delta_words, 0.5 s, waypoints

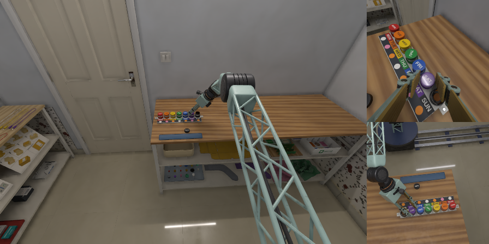R 73 805 1158, -46 82 34, 59 0 81, 48. Camera 870, 0 62 78, 100 0 0

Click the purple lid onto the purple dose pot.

R left 1 up 21 away 1 tipaway 0 open 1
